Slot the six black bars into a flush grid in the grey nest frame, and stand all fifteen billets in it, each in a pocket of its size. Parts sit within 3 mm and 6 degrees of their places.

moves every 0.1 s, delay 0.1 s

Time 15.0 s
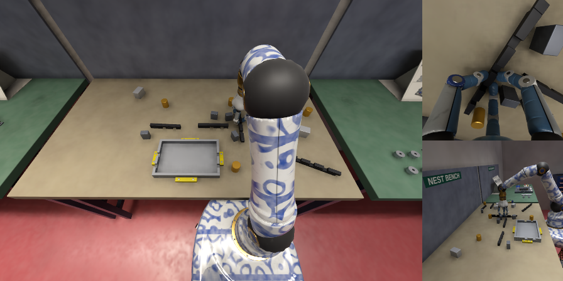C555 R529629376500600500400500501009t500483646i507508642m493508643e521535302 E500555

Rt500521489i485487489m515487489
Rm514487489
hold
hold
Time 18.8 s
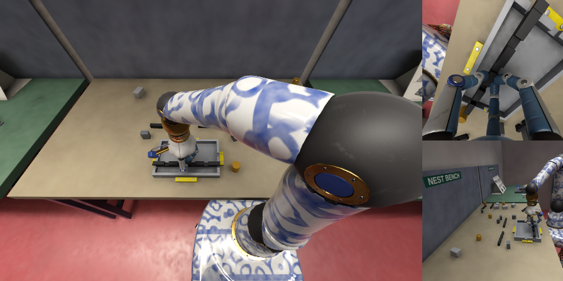C555 R474622317499600494501506600008t500484646i506508642m494508642e528525270 E500555

R500501500
R499501500
R498500500
R499501500
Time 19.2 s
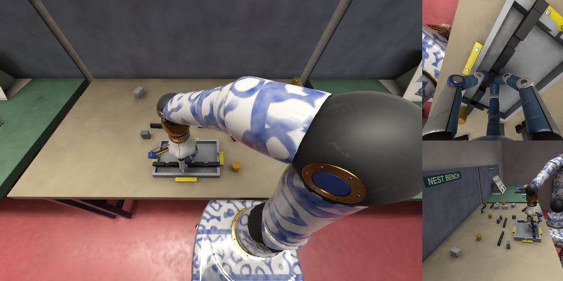C555 R473623317499600494501506600008t500484646i506508642m494508642e528525271 E500555

hold
R501503500
R501505500
R501506500
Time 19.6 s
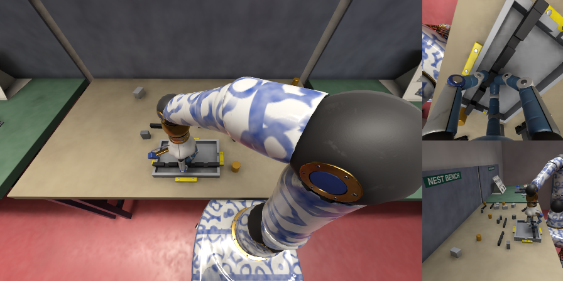C555 R473624317499600494501506600008t500484646i506508642m494508642e527525271 E500555

R500505500
R500503500
R500502500
hold
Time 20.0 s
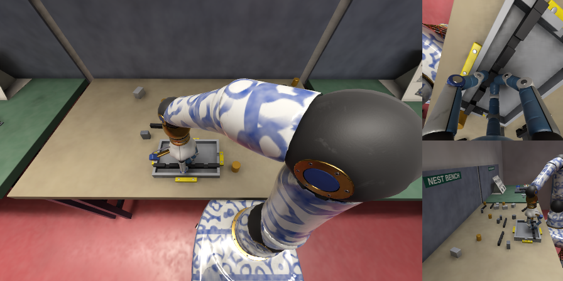C555 R473626317499600494501506600008t500484646i506508642m494508642e526525272 E500555

hold
hold
R500502500
R500504500500500501500t500516492i489490491m511490491
R500503500t500506498i496496498m504496498
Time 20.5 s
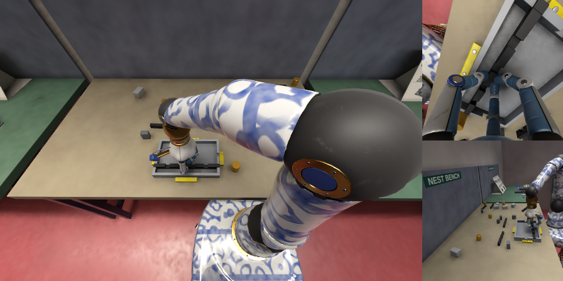C555 R473627317498600494501506600008t500484646i506508642m494508642e526526272 E500555

R501501500t500499500i501500500m499500500
Rt500499500i501501500m499501500
Rt500498500i502501500m498501500
Rt500498500i502501500m498501500
Rt500496500i506502501m494502501
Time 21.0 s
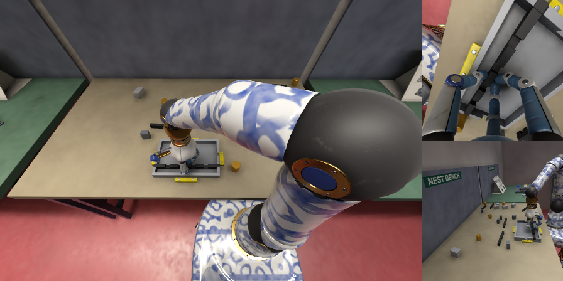C555 R473628317498600494501506600014t500480647i508510643m492510643e526526272 E500555

Rt500496499i510503502m490502502
Rt500497500i510502503m490502503
hold
Ri504500502m496501502
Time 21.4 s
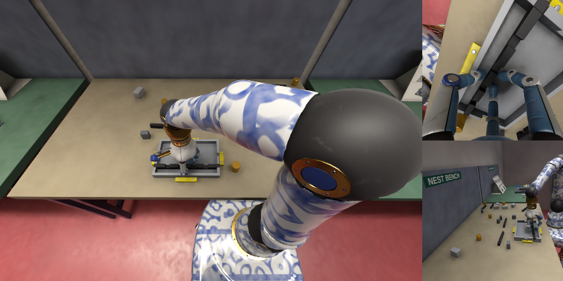C555 R473628317498600494501506600027t500478646i518512645m482512646e526526272 E500555

Rt500498501
Ri502500501m498500501
R500499499t500495501i503501500m496501500
R500493499t500492501i505502500m495502500
R501485501t500491501
R510480510500501500500t500492500
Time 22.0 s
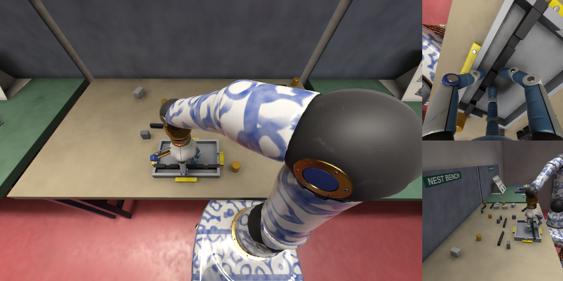C555 R473627317498600494501506600034t500475647i521512646m478512646e527525271 E500555

R520478521500502500500t500497500i501501500
R532482530500504500500t500502500
R540487536501505499500
R545491536501505499500t500503500
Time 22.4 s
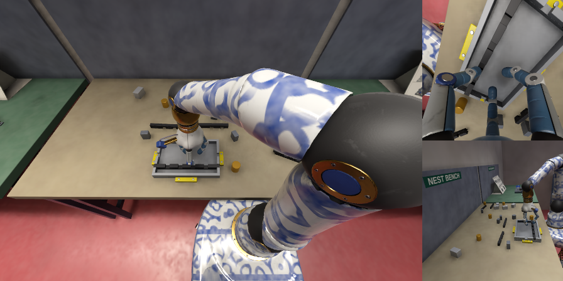C555 R484618327497600494505506600041t500470647i524514647m476514647e531525270 E500555

R548493534501505499500
R551495531501506499500
R552496528501506499500
R555496523501506499500
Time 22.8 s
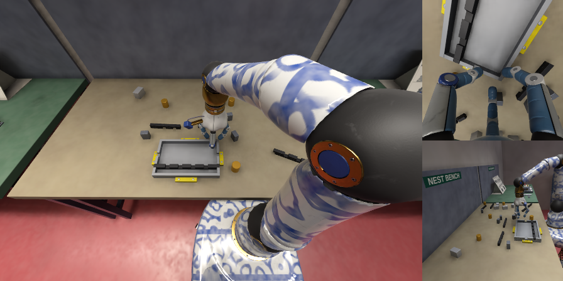C555 R504615341497600496513505599040t500472647i524514647m476514647e533525272 E500555

R556497518501506498500
R558498512501507498500
R559499506501507499500
R560500500501507499500
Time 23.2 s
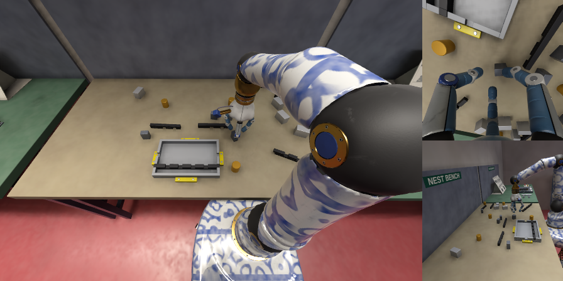C555 R528613348498600497522504597040t500472647i524514647m476514647e535525272 E500555

R559500494501506498500
R557501489501506498500
R556502484501506498500
R555502478501506499500e512500488
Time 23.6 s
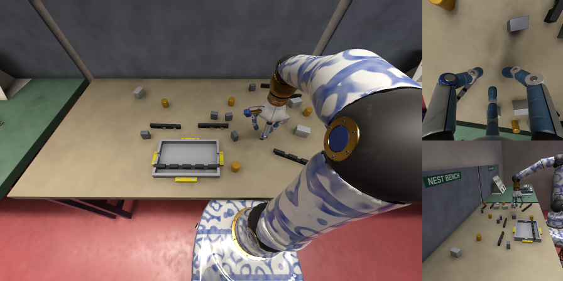C555 R553614345498600499531502595040t500472647i524514647m476514647e539525270 E500555

R554503474501506499500e513500486
R551505472500505498500
R548506470500505498500
R539506473500504499500
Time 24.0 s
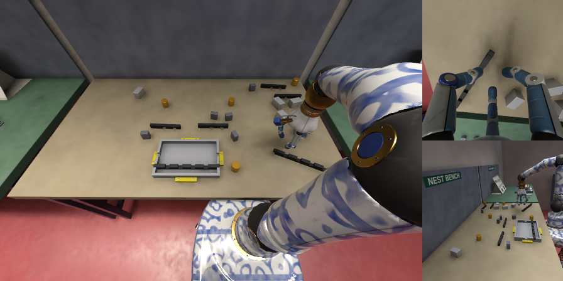C555 R576615334499600500539501592040t500472647i524514647m476514647e543525264 E500555

R530506477500503499500
R521506483
R515506488500501499500
R509505493
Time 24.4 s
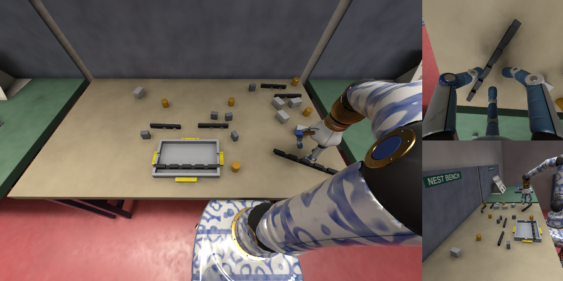C555 R587618325499600500542500591040t500472647i524514647m476514647e544525263 E500555

R504504497
hold
hold
hold
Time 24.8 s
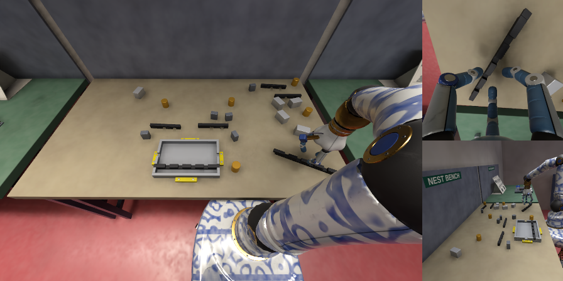C555 R589619324500600500543500590040t500472647i524514647m476514647e543525264 E500555

R500503500
R501506500499501500500
R501511500
R501514500
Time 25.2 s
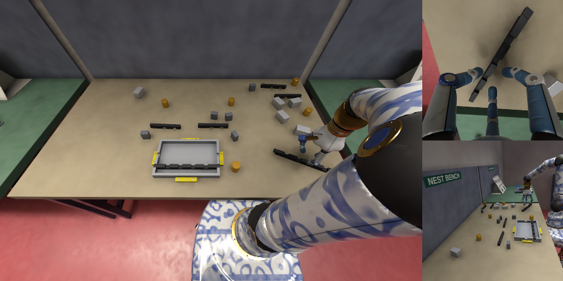C555 R589622324500600499543501590040t500472647i524514647m476514647e542525267 E500555

R500516500
R500516500t500504500i498499500m502499500
R500512500t500509500i493496500m507496500
R500507500t500513500i490494500m510494500
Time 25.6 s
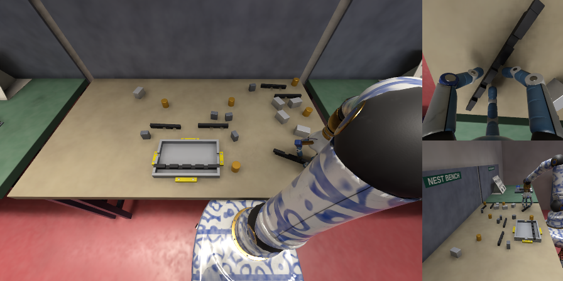C555 R589628324500600499544501590035t500475647i522513647m478513647e540525273 E500555

R500504500t500511500i490494500m511494500
Ri495497500m505497500
Rt500505498i496497498m504497498
Rt500513493i488492492m512491492
